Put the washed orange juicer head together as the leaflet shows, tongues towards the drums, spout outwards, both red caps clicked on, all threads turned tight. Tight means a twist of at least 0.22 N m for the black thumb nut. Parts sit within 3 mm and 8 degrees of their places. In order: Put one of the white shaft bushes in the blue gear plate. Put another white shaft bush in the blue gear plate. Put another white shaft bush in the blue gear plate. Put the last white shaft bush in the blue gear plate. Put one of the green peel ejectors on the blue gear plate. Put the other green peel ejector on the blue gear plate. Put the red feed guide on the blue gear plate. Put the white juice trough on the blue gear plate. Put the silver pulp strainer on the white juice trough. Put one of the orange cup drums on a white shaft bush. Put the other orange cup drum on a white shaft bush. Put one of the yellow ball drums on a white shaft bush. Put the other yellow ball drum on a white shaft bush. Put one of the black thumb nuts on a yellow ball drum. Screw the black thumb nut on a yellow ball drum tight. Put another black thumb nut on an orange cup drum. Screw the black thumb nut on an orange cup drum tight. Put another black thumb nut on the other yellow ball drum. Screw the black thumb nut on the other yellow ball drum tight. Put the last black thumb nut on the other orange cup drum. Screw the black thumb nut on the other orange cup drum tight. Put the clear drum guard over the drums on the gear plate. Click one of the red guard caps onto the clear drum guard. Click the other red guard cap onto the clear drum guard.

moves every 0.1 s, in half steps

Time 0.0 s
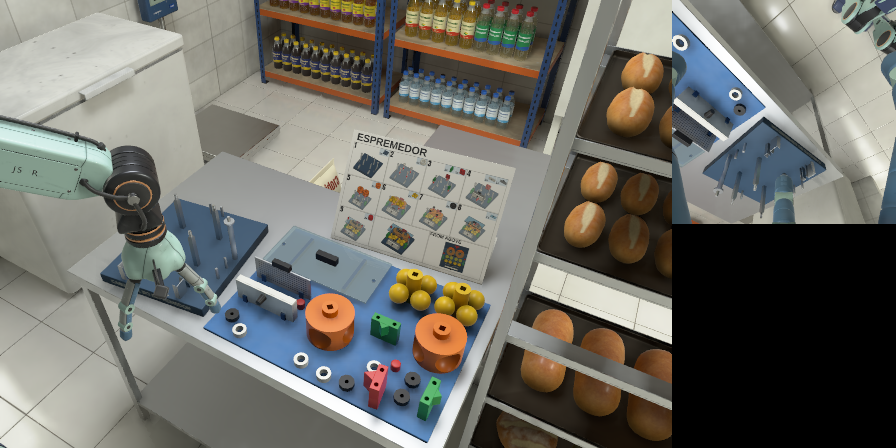C541 R428677401500600500401500513142t500418647i571541647m429541647e354579372

Rt500501500i499500500m501500500
R500498502500512500500t500512500i490494500m510494500
R502496502500530500500
R503498509500548500500t500510499i491495499m509495499
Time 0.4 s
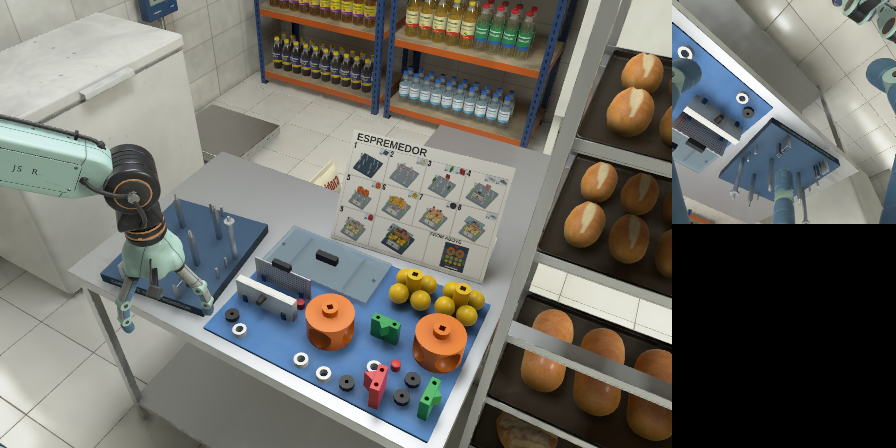C541 R428676402500600500404500528125t500429647i561535647m439535647e354579372

R505504517500560500500t500507499i491495499m509495499
R508514526500564500500t500506500i490495500m510495500
R511526532500566500500t500505500i490494500m510494500
R514536539500568500500t500506500i489494500m511494500
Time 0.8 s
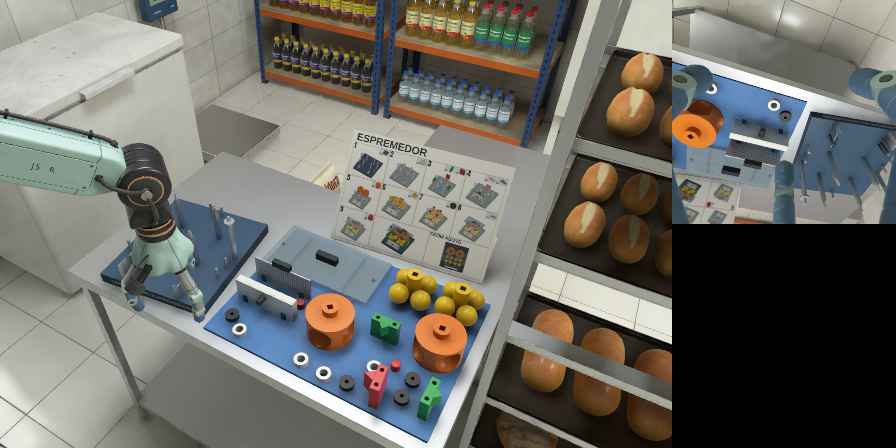C541 R430680408500600500429500571103t500437647i550529647m450529647e358580375

R514542547500568500500t500507500i490494500m510494500
R514550551502568500500t500508500i490494500m510494500
R515556553502568498500t500509500i490494500m510494500
R517562556500570498500t500509500i490494500m510494500
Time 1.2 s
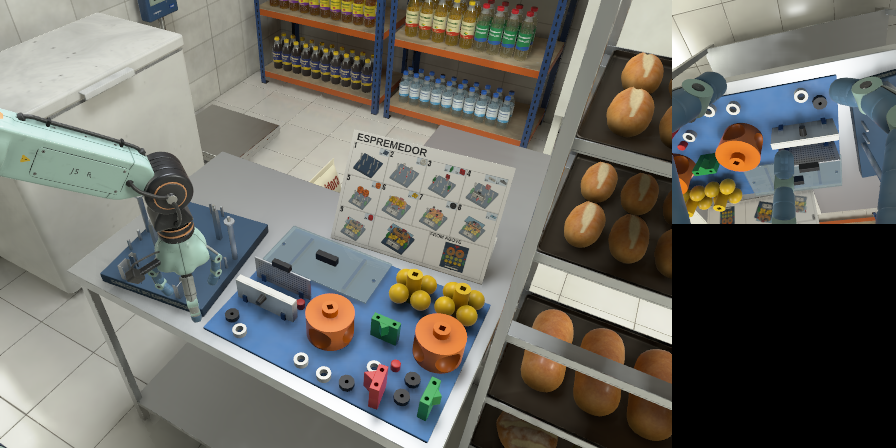C541 R433692419500600499474500597077t500447646i538522647m462522647e366585382

R518566558500570500500t500509500i490494500m510494500
R518568558502568500500t500511500i495497500m505497500
R517572556502568498500t500512500i496497500m504497500
R517572554502570498500t500512500i496498500m504498500
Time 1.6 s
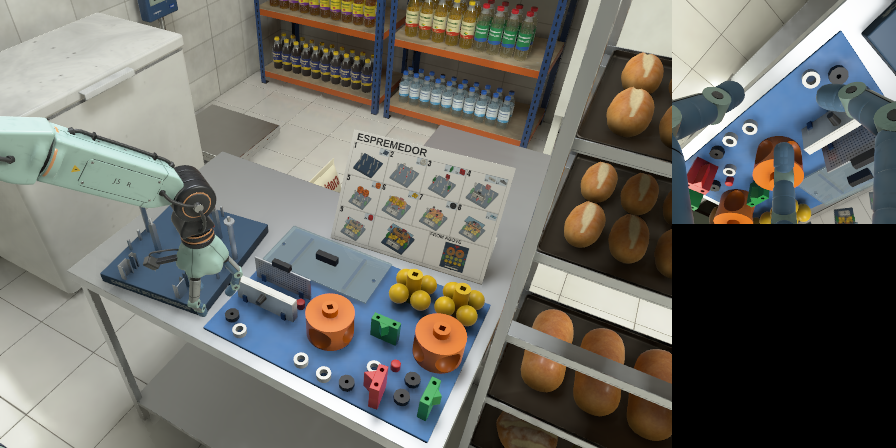C541 R437707432500600499527501596057t500461647i530517647m470517647e375595392

R516568551502568500500t500502500i495497499m505497499
R514566547502568500500t500509498i484491495m516491495
R513566543500568498500t500505499i495497498m505497498
R512560537500568498500t500514496i487493495m513493495
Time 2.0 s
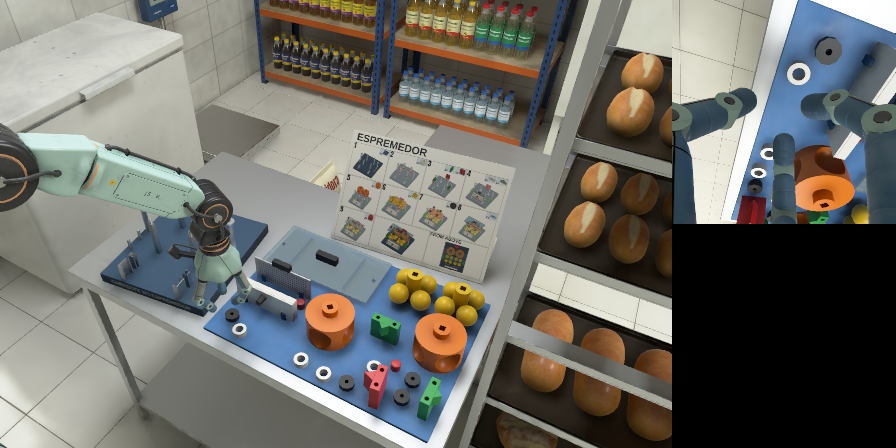C541 R440722442500600499571501570035t500469645i520511644m480511644e383607400

R509554530502568498500t500499501i508505503m492505503
R507548519502564498500
R504540511502558500500
R501538504500542500500t500498501
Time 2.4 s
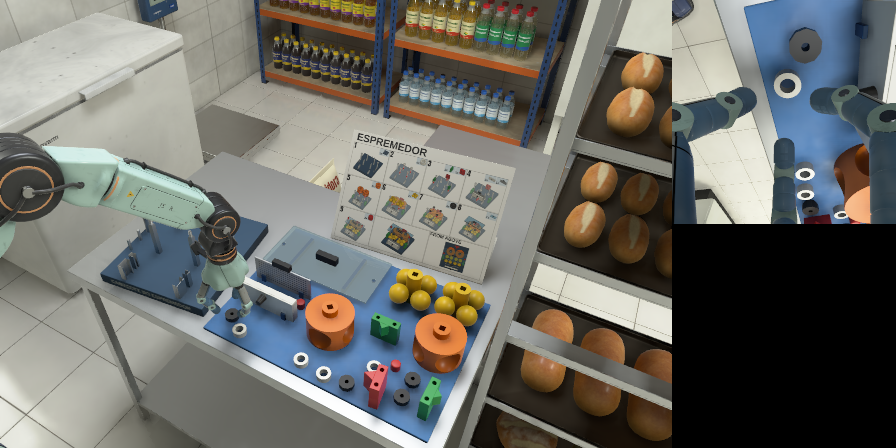C541 R441732446499600500595501531047t500468646i527516647m473516647e387615405

R500538502
R500530502
hold
hold
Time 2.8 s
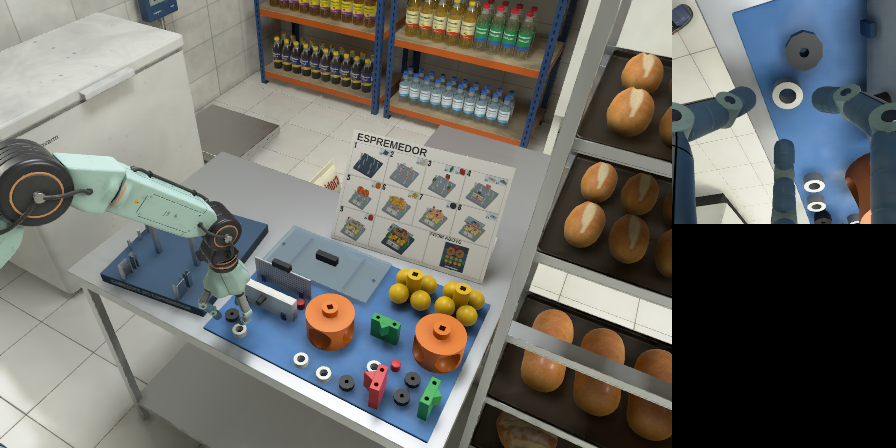C541 R441737446500600499596500527048t500468647i527516647m473516647e389618407

hold
hold
R504496499500490500500
R511494498500480500500
R517494497502474500500
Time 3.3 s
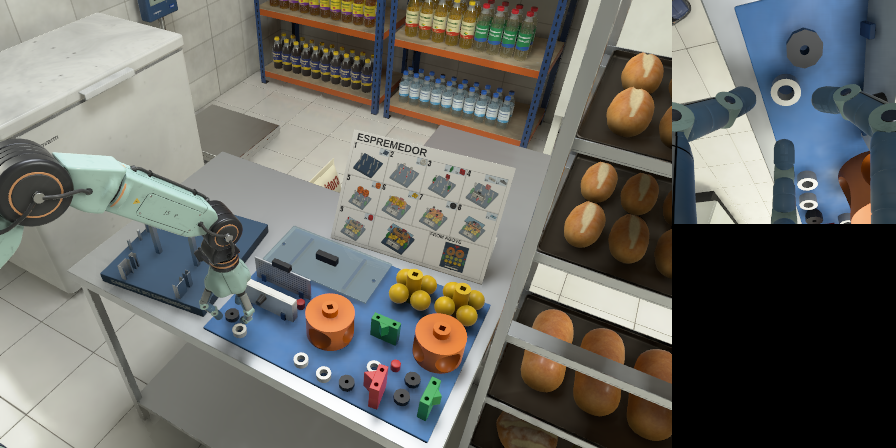C541 R442736446500600500594500534048t500468647i528516647m473516647e389618406

R519498497500472500500
R515502496500478500500
R509504497500484500500
hold
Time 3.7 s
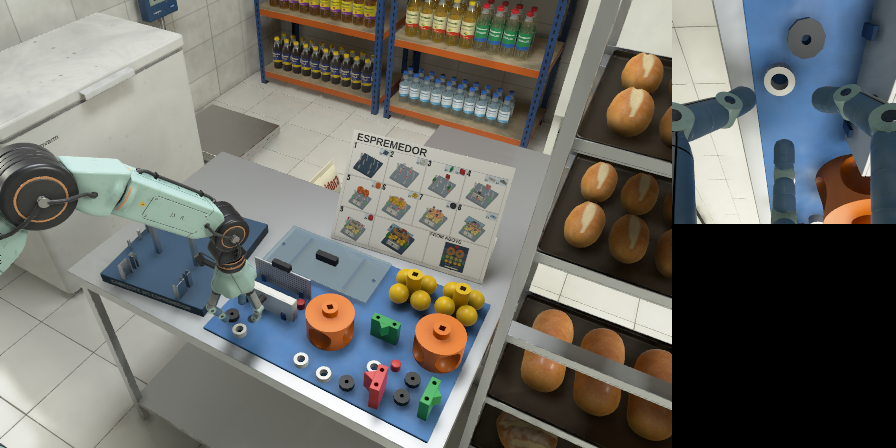C541 R446736445500600500587500550048t500468647i528516647m473516647e391619406

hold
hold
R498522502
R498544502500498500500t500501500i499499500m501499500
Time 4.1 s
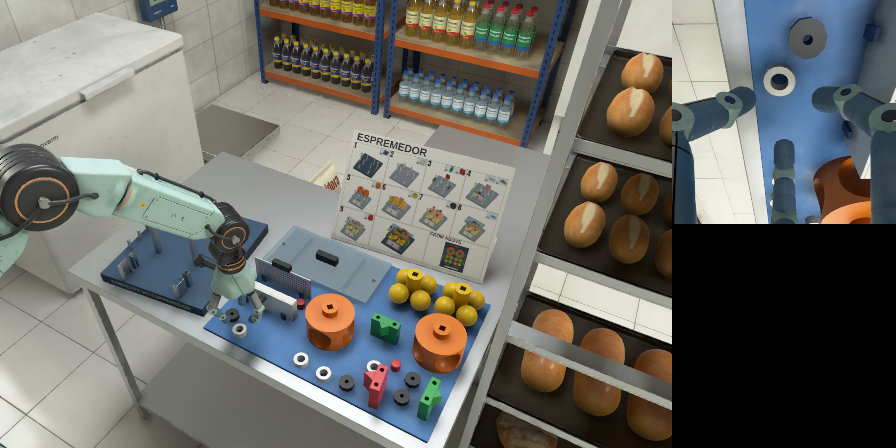C541 R445738446500600500586500550048t500468647i528516647m473516647e391620406

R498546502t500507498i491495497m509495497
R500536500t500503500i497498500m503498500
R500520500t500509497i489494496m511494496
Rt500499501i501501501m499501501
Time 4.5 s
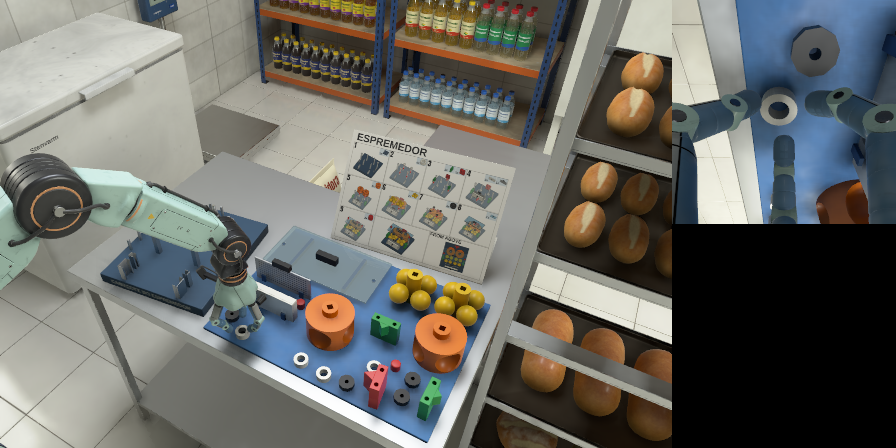C541 R445746446500600500586501551035t500473646i522513645m478513645e393625408

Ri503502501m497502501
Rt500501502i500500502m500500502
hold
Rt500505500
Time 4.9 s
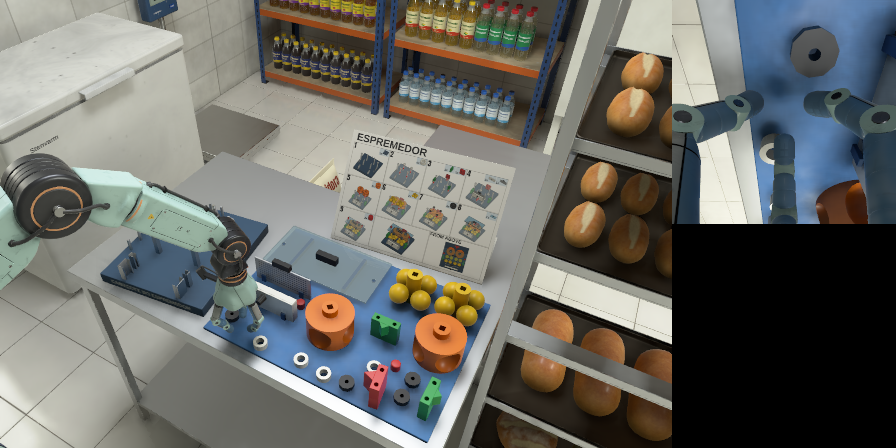C541 R445746446500600500586500551033t500475647i521512646m479512646e393625408

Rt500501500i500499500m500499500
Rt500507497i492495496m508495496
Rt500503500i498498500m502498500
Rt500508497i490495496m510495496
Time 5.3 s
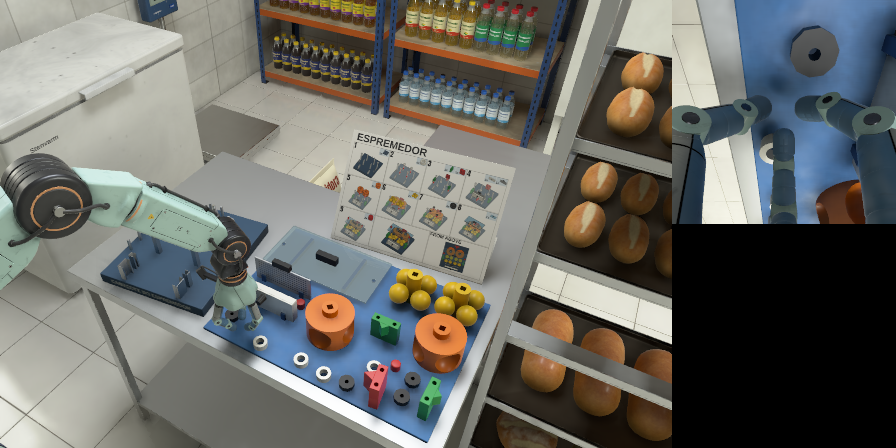C541 R445746446500600500586500551021t500481646i516509645m484509645e393625408

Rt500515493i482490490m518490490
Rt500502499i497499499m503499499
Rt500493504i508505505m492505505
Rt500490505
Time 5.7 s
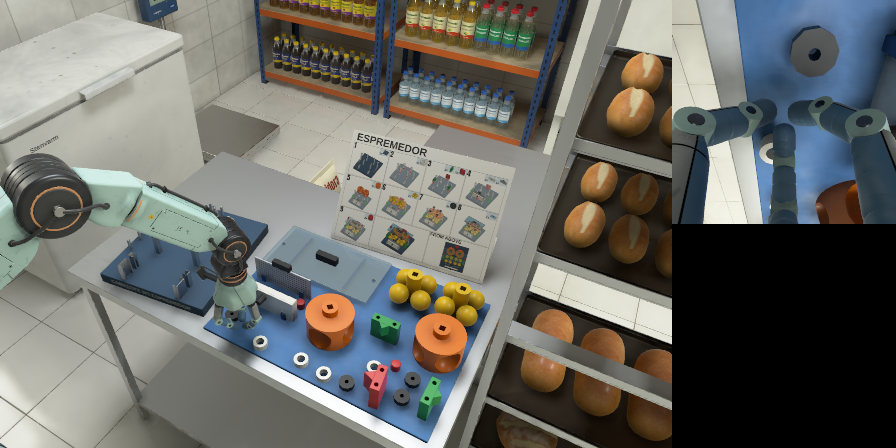C541 R445746446500600500586500551015t500483645i513508645m487508645e393625408

hold
hold
R503482496500502500500t500489500i511506500m489506500
R510466492t500488500i511506500m489506500
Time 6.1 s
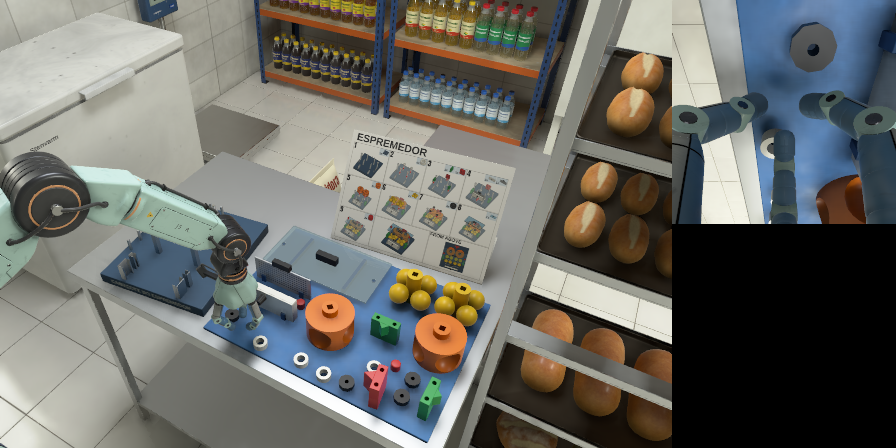C541 R446744445500600500586500550034t500474647i521512647m479512647e393624407

R521466483500502500500
R531474475500504500500
R538488470500504500500
R540500470500504500500
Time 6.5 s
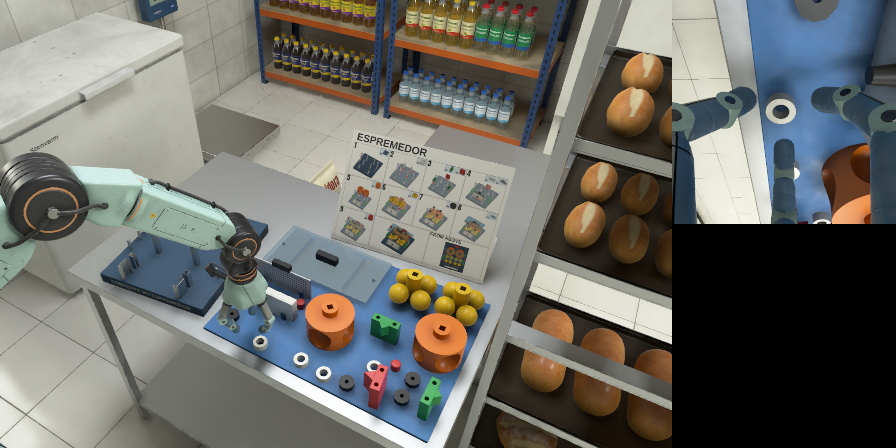C541 R453739440500600500588500548047t500468647i527516647m473516647e395622404

R530508477500504500500
R519510485
R507508493500502500500
R502504498
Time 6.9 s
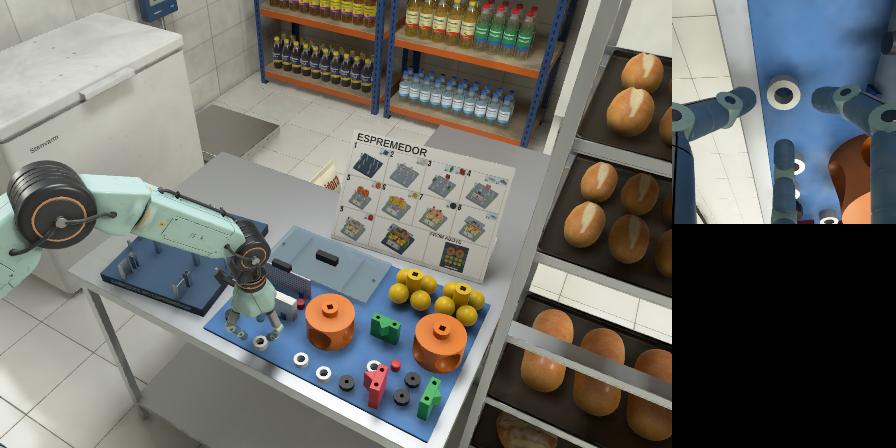C541 R456741437500600500589500546048t500468647i527516647m473516647e398624402

hold
hold
R500522500
R500544500t500501500i499500500m501500500
R502548500t500507498i492495497m508495497
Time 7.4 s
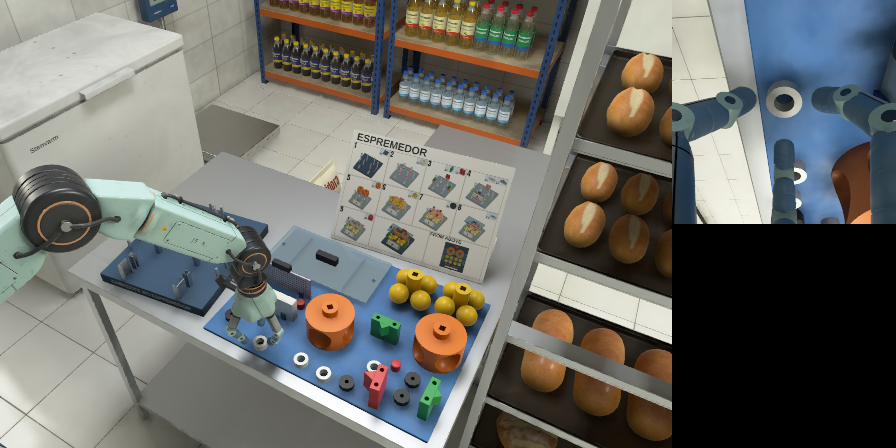C541 R456746437500600500589500546047t500468647i527516647m473516647e399628403

R502538500t500503500i497498500m503498500
R500522500t500508497i489494496m511494496
Rt500499501i502501501m498501501
hold
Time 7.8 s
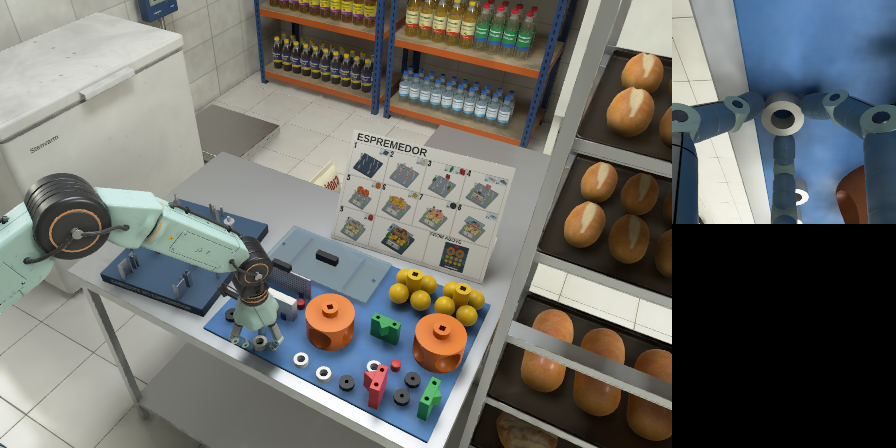C541 R456751437500600500589500546031t500475645i519511644m481511644e400631403

Rt500501502i500500502m500500502
hold
Rt500505500
Rt500505500i496498500m504498500
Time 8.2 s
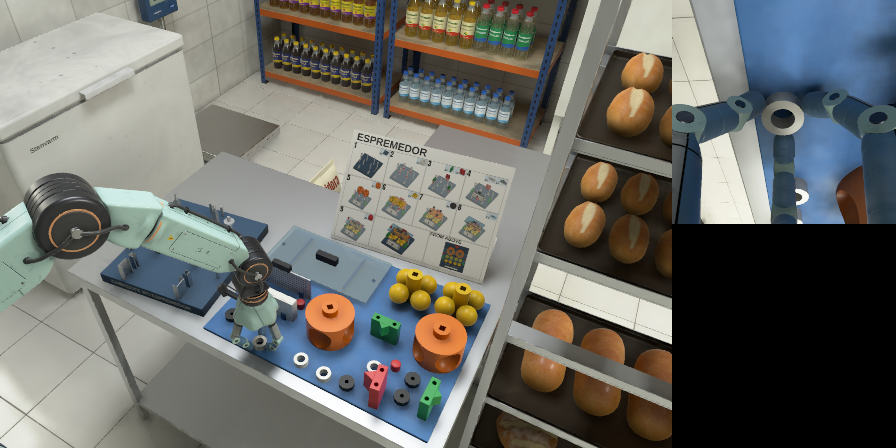C541 R456751437500600500589500546031t500476647i520512646m480512646e400631403

Rt500506497i493496497m507496497
Rt500514494i483490491m517490491
Rt500521489i474485484m525485484
Ri475485484
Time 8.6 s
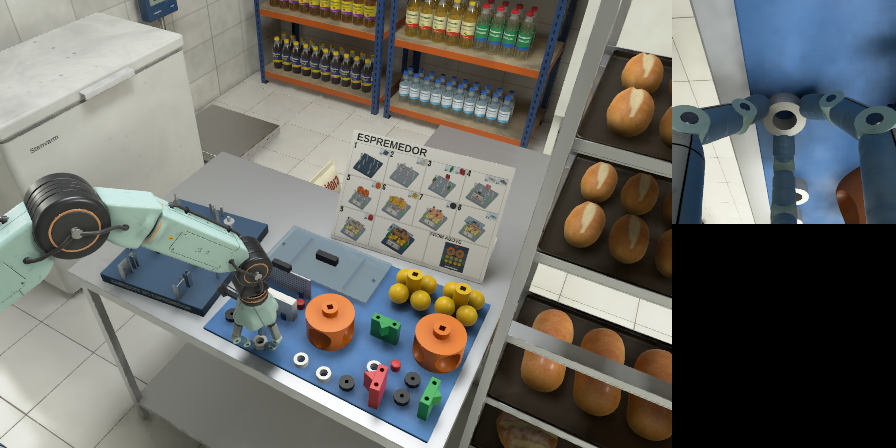C541 R456751437500600500589500546025t500480646i518511646m483510645e400631403

Rm524487485
Rm523488486
Rt500518491i476486485
R500496500t500520489i474485483m525487484
R497474504t500521489i473484482m526486483
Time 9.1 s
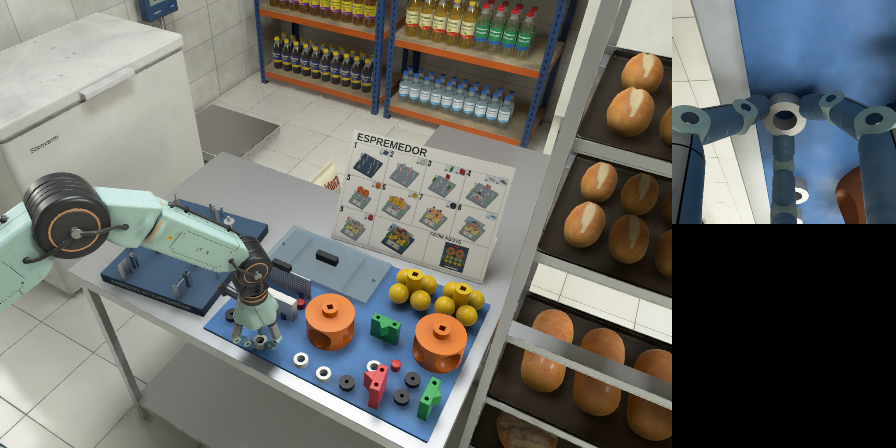C541 R456750437500600500589500546024t500480645i518511645m483509645e400631403

R492448511i473483481
R477432528m527486483
R464426546
R453426561498502500500
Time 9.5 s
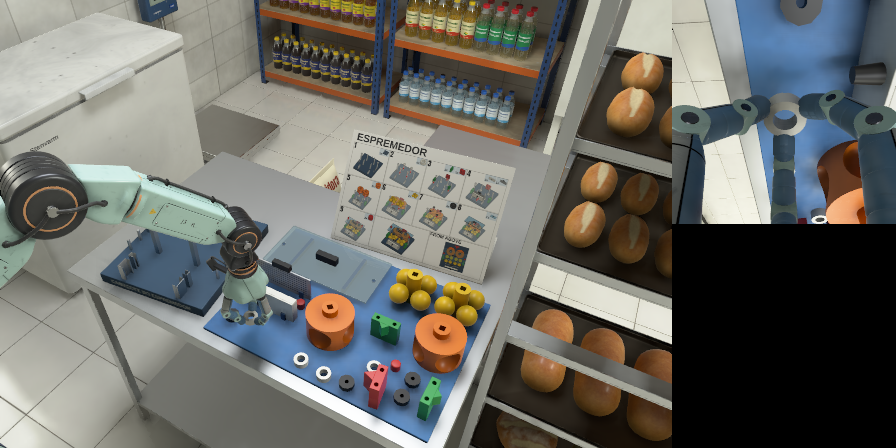C541 R451735445500600500589500546024t500480645i518510645m484510645e394622404

R446434568
R443442571
R440444575
R438450577502502502500
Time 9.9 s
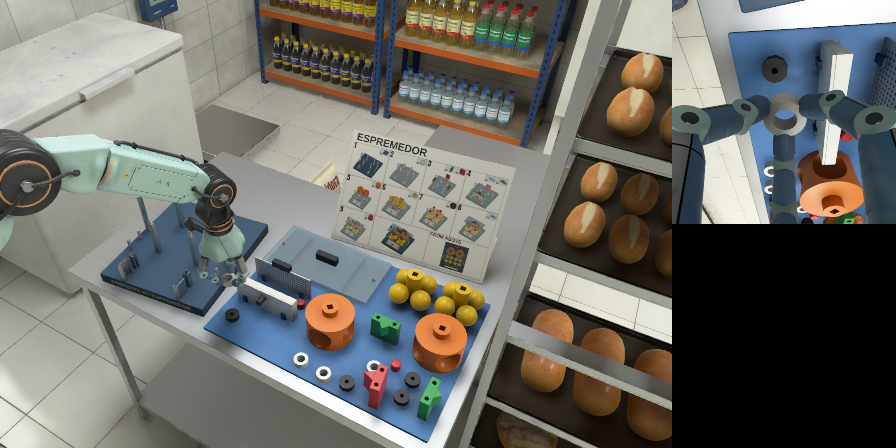C541 R438722460500600500589500545024t500480645i518510645m484510645e384615409

R440456577
R437458581
R437462581500502500500
R433468584
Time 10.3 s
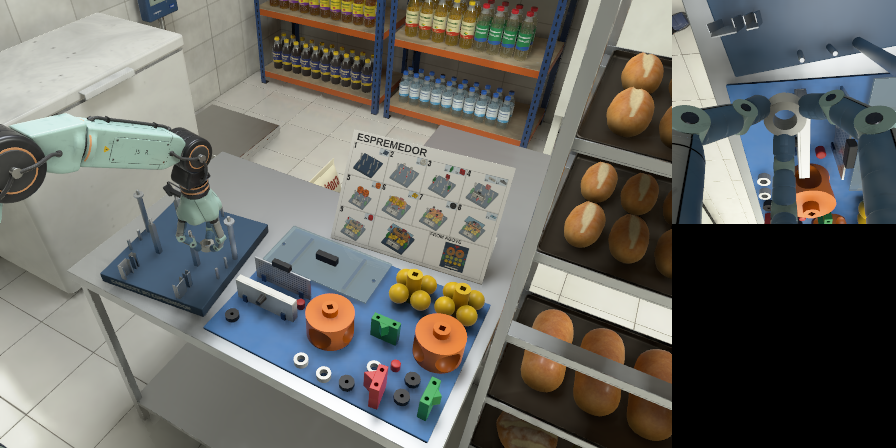C541 R424713478500600500590500544024t500480645i518510645m484510645e376615415

R435476580
R440486575
R451500563500502500500
R471516540
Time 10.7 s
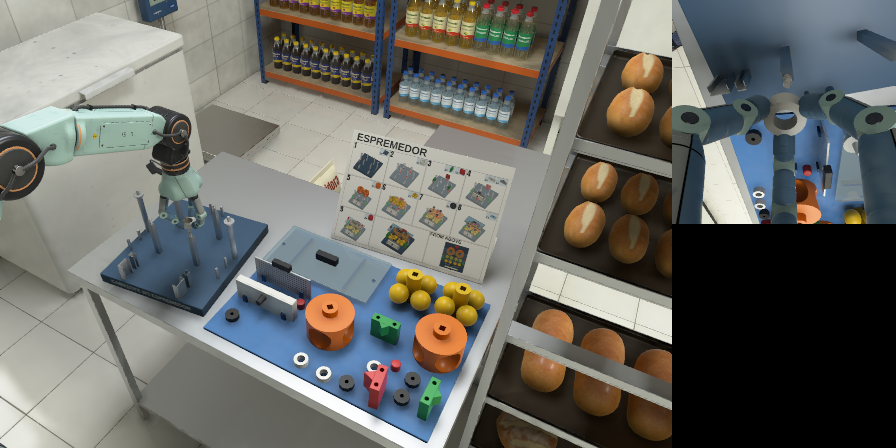C541 R412711493500600499590500543024t500480645i518510645m484510645e370620422

R484526520i471484481
R495518507
hold
hold
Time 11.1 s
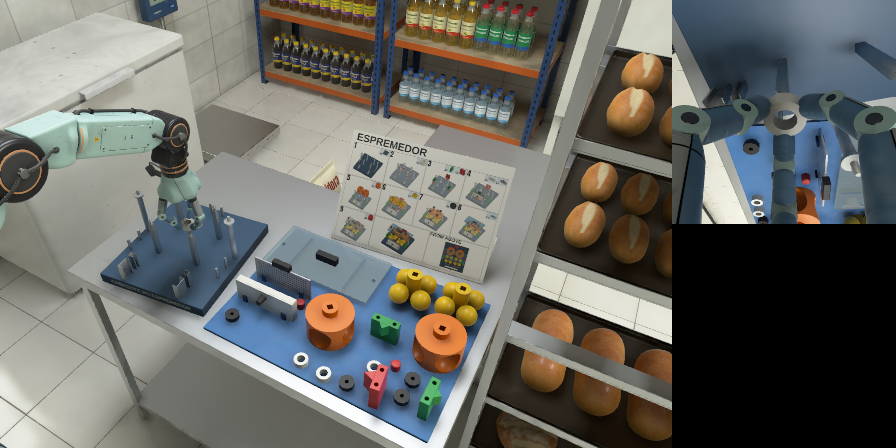C541 R411714495500600500590500543024t500480645i518510646m484510645e370623424

R501506496504500503500
R503514492506500503500
R503516494
R500518498502500500500
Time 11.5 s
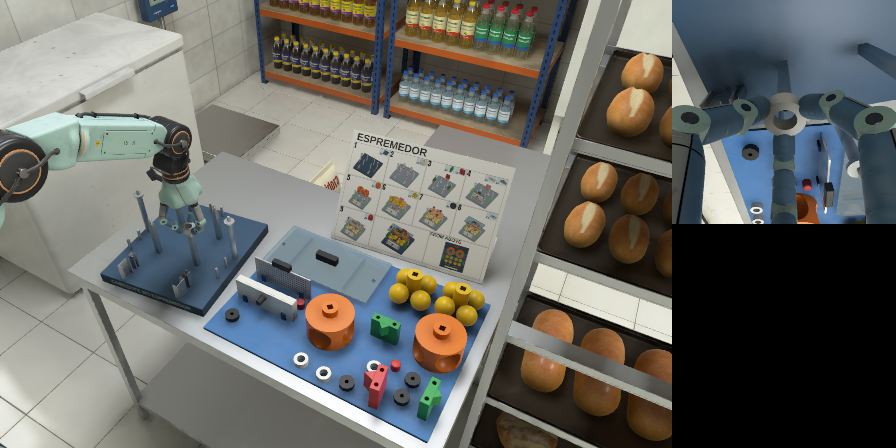C541 R411717494499600502590500543024t500480645i518510646m484510645e370622423

R500520502
R500520500
R502518500
R500518500
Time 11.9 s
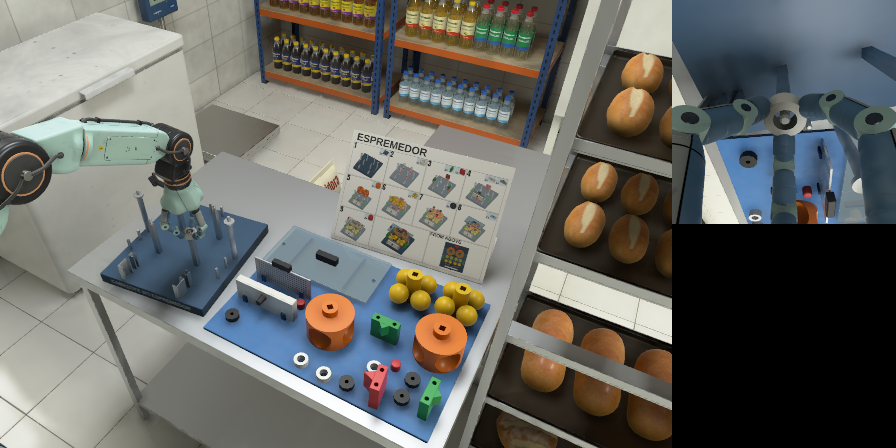C541 R411721494499600503590500543024t500480645i518510646m484510645e371624424

R500524500
R500534500
R500546500
R500556500
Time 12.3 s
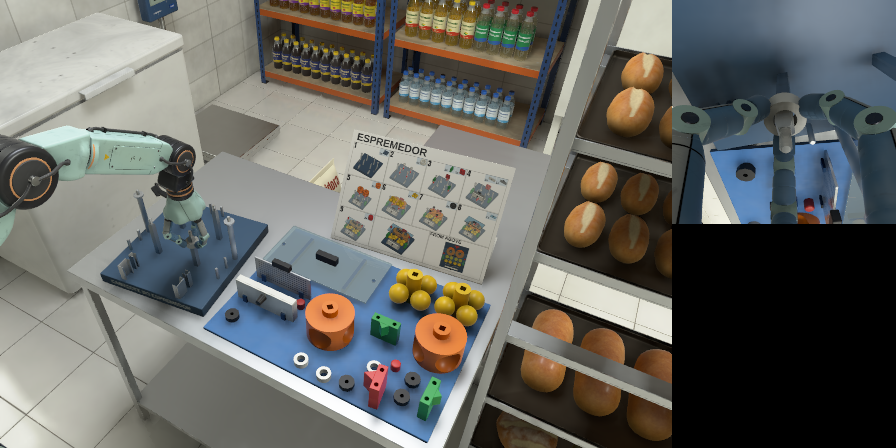C541 R411730494499600502590500543024t500480645i518510646m484510645e372627425

R500562500
R500558500t501519491i474485483m524489486
R500548500t501515493i478487487m520491489
R500536500t501512495i481489490m517493492
